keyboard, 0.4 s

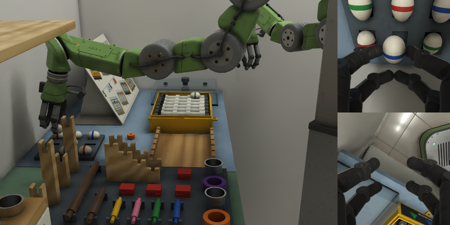R 315 374 1580, 1 100 0, 51 0 -86, 34, tips 18 -25 147, 18 25 147, -18 25 147, -18 -25 146. L -372 449 1121, -23 97 2, -4 1 -100, 25, tips 19 20 146, 18 -21 146, -18 -7 142, -18 9 142. Base. Camera 1363, -1 34 94, 100 2 0

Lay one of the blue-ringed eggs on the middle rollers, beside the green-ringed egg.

R> d1 L> d88 r20 w45 x15 thumb 0 2 1 index 0 -2 0 middle 0 -3 1 ring 0 3 2
